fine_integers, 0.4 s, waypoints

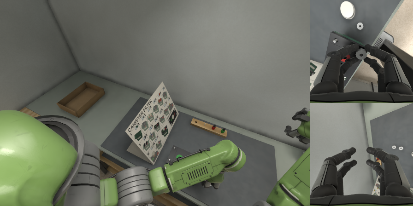R 588 -305 1218, 63 -13 -77, -75 16 -64, 25, tips 18 -20 147, 18 20 146, -18 20 147, -18 -20 147. L 358 -92 960, -1 0 -100, -90 -44 1, 13, tips 19 15 146, 18 -14 146, -18 -15 146, -18 14 147. Base. Camera 103 35 1644, 60 31 -74, 46 -89 0
58809,-30541,121819,-16407,20216,-7334,2472,1836,-2030,14654,1842,2041,14645,-1842,2050,14697,-1842,-2044,14652,35787,-9228,95980,26684,-16564,-138,1319,1877,1496,14629,1842,-1423,14647,-1842,-1481,14645,-1842,1411,14681,0,0,0

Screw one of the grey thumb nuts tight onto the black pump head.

58814,-30547,121818,-16416,20216,-7351,2476,1836,-2029,14658,1842,2032,14650,-1842,2060,14692,-1842,-2019,14668,35725,-9192,95908,29525,-10665,-173,1324,1878,1474,14658,1842,-1470,14647,-1842,-1562,14652,-1842,1431,14687,11,3,6
